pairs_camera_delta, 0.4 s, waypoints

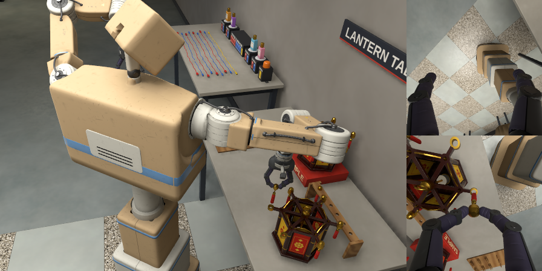R 280 191 1260, -4 79 62, -98 -14 12, 14, tips 0 -16 145, 0 14 146. L -313 -252 1421, -3 79 62, 90 28 -32, 126, tips 0 75 146, 0 -74 147. Base. Camera 1231, 2 -79 -62

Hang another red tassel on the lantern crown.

R: position x=-3 y=+44 z=+33 rotation rx=-0.3 ry=+0.9 rz=-0.5 grip=-14 thumb thumb_x=+0 thumb_y=+13 thumb_z=-5 index index_x=+0 index_y=-21 index_z=-10 | L: position x=+0 y=+0 z=+0 rotation rx=-0.1 ry=+0.0 rz=+0.0 | base forward=+0 left=+0 turn_left=+0.0
